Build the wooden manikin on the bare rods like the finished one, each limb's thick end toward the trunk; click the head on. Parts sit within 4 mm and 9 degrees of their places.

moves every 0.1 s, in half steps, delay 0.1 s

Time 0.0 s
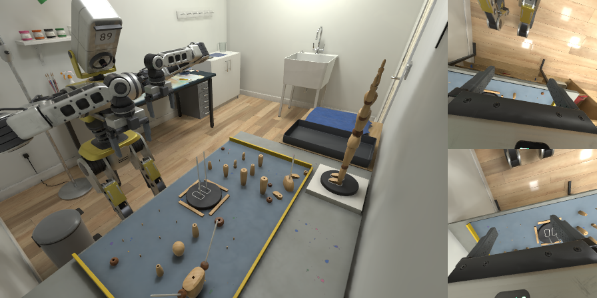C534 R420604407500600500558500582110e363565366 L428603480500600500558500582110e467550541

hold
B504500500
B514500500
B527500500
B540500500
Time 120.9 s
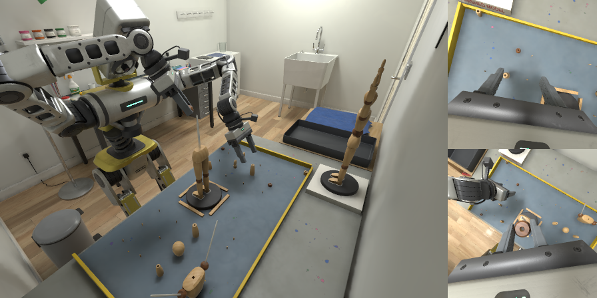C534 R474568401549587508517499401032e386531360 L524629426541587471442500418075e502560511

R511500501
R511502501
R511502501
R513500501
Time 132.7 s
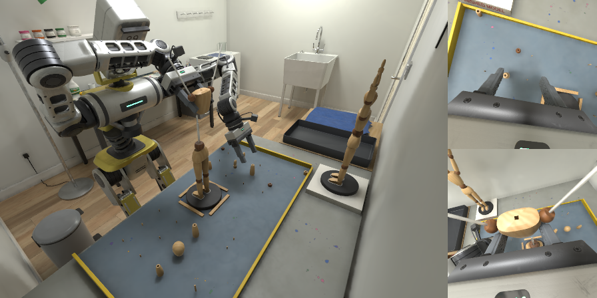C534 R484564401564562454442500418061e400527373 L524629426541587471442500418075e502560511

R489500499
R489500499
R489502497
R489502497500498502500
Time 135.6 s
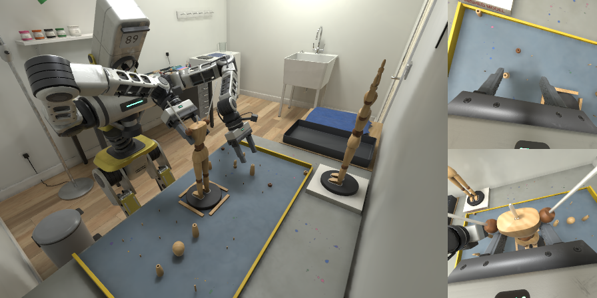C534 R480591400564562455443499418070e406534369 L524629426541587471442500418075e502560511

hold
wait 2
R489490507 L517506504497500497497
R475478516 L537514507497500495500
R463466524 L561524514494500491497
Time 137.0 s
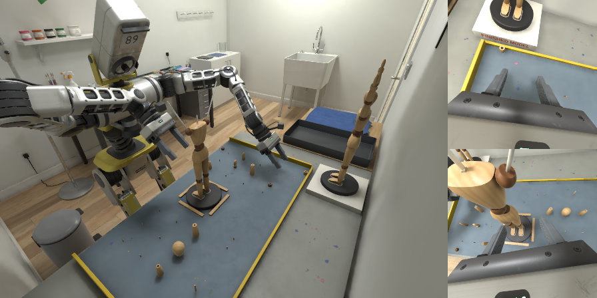C534 R463606393562576478471497405069e385547349 L566645435558570459442499418060e504576515

R514578449507470519500e470554468 L580530515491502488500
R519572452504472517500e482544478 L561520512493500489497
R520562456503476514500e495530489 L539512507496500493500
R517544467502482510500e500522494 L519506503497498497497
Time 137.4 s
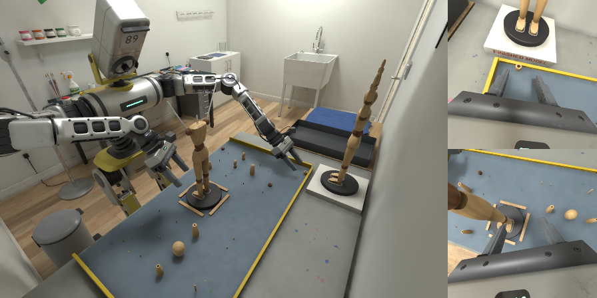C534 R466623383554584495492499400069e381557344 L581651438563563455442500419054e505582510

R513528478502488508500e503516495 L506502500
R506514490501494504500e504506499 L502500500500500500497
Re502502500
L500498498500500500497
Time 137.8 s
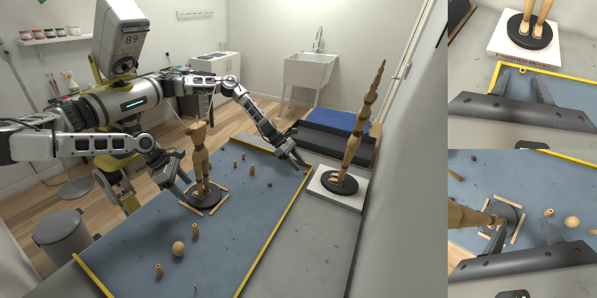C534 R468629379550587500500500400069e382559343 L583651438564562454442500419048e505582510

R500500500
L498500500500500500497
hold
L500500500500500500497
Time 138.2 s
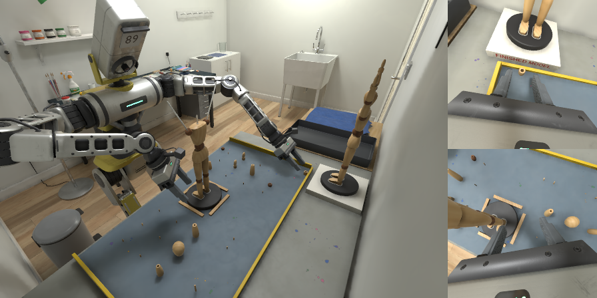C534 R468629379550587500500500400069e382559343 L583651438564562454442500419042e505583510

hold
L500500500500500500497
hold
L502502500500500500494
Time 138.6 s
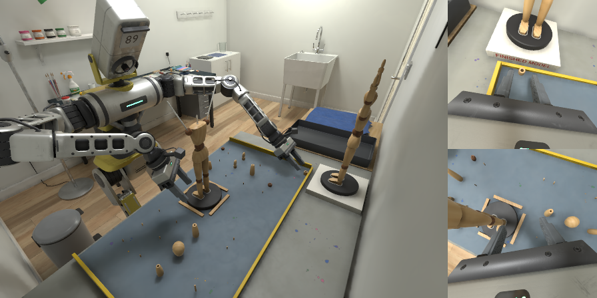C534 R468628379550587500500500400069e382559343 L583651438564562454442500419036e505583510

L509508494
L517514487e500518475
L523520484
L525524485
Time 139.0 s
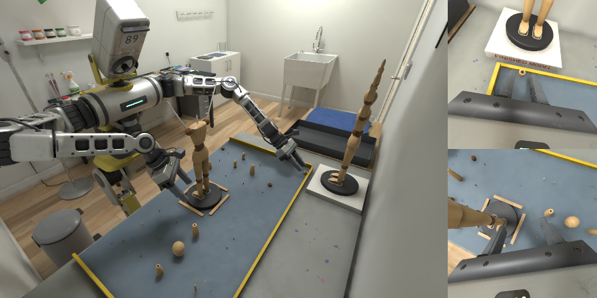C534 R468629379550587500500500400069e382559343 L585653436564562454442500419030e505586504

L521518486e497526464
L514512490e497524478
hold
L501500498
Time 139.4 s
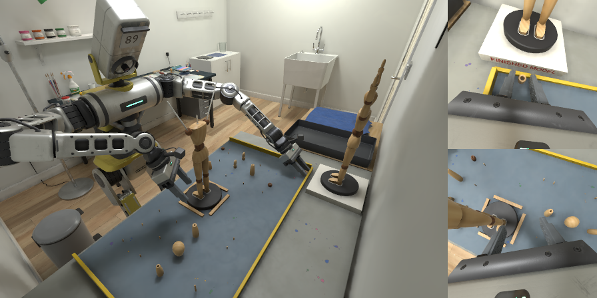C534 R468628379550587500500500400069e382559343 L589657434564562454442500419030e504589499

L500500500498500499470
L500500500
L500500500500500500500
hold
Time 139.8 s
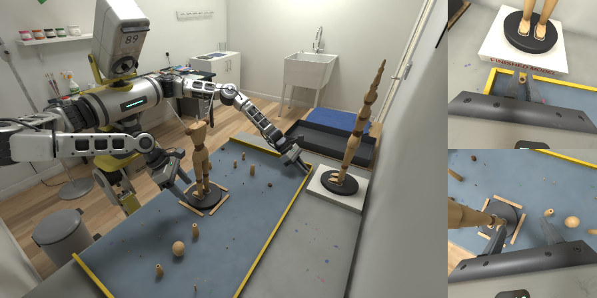C534 R468628379550587500500500400069e382559343 L589657434564561454442500419015e504589499

hold
hold
L500482500
L494464500e504482524
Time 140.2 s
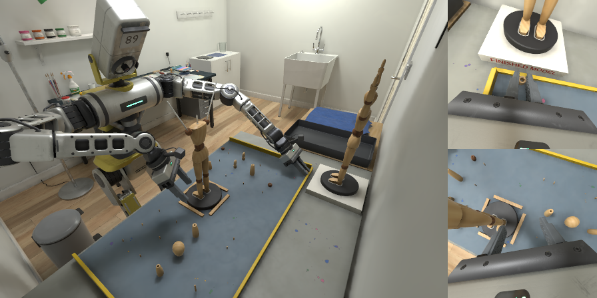C534 R468629379550587500500500400069e382559343 L589656434564561454442500419015e504588499

L471450499e504470549
L446444497500502502500e500462566
L426438494500504500500
L416440494500506500500
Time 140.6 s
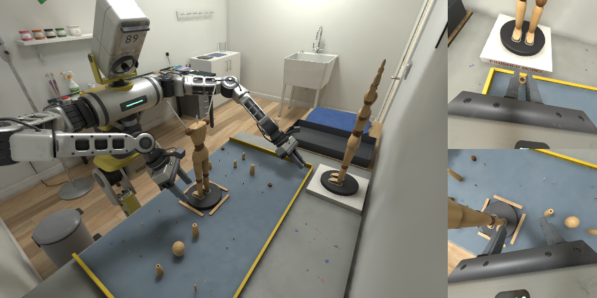C534 R468628379550587500500500400069e382559343 L579644433564562453441500419015e505581512

L412442495500506500500
L412444493500506500500
L412444493500506500500e489474540
L412444493500506502500e489470532
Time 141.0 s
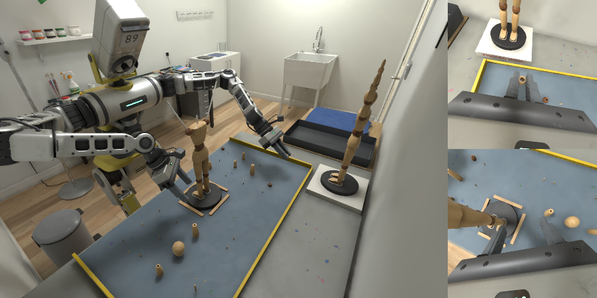C534 R468629379550587500500500400069e382559343 L560630432562561450437500422015e502576524

L412444493500506502500
L410446495500506502500
L410446494500506502500
L410446494502506501500
